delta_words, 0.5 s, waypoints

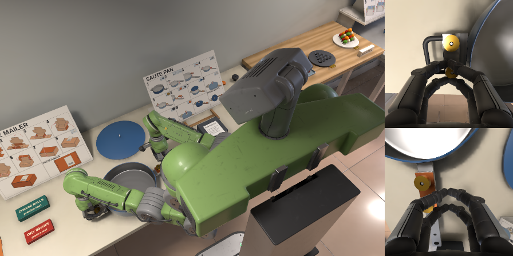R -189 1157 791, -1 100 0, -56 0 83, 0, tips 18 -8 146, 18 5 146, -18 6 147, -18 -7 147. L -443 1159 523, 0 100 0, 86 0 52, 0, tips 20 3 145, 18 -7 146, -18 -6 143, -18 5 144. Base. Camera 2041, -3 77 64, 100 3 0

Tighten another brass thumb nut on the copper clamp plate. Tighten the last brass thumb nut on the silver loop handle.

R right 1 ccw 47 open 16t500492500i500511500m500511500r500490500 L right 3 down 1 near 1 ccw 48 tipright 1 open 13t499512502i500493500m500491503r500510502 B500500500
